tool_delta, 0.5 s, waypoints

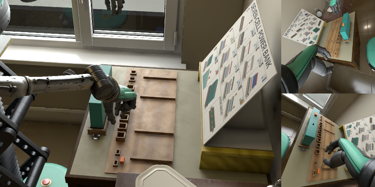R -66 779 896, 1 100 -2, 45 1 89, 22, tips 15 28 124, 24 65 125, 6 65 125, -10 40 66, -22 40 59. L -104 692 1403, 0 100 1, -54 -1 84, 32, tips 15 -23 124, 24 -70 126, 6 -70 126, -10 -40 66, -22 -39 59. Base. Camera 1714, 0 61 79, 100 0 0

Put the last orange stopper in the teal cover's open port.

R472467511499500460499t500500500i500500501m500500500r500500500l500500500 L500500500500500500501t500500500i500499500m500500500r500500499l500500500 B500500500
